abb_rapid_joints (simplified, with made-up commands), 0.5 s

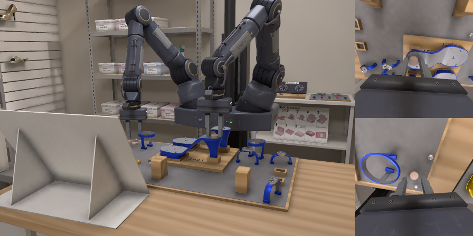R joints 16 33 -4 118 -39 28 -2, 377 -308 830, 0 0 -100, 30 -95 0, 37. L joints -17 45 -2 91 -23 52 31, 503 91 911, 0 1 -100, 1 -100 -1, 31. Torso joints 530. Base. Camera 1524 409 1199, -89 -40 -22, -40 91 -2
T_ROB_R: MoveAbsJ [15.5,32.8,-4.2,118.4,-38.5,27.5,-2.1], v10, fine, tool0;
T_ROB_R: g_MoveTo 37.3;
T_ROB_L: MoveAbsJ [-17.3,45.5,-2.4,90.6,-23.2,51.9,31.5], v10, fine, tool0;
T_ROB_L: g_MoveTo 30.7;
Set_torso [529.6];
Set_base [0.0,0.0,0.0];

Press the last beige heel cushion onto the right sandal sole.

T_ROB_L: MoveAbsJ [-17.4,44.5,-2.2,90.5,-23.0,52.9,31.3], v10, fine, tool0;
T_ROB_L: g_MoveTo 33.6;
Set_base [0.1,-0.2,0.0];
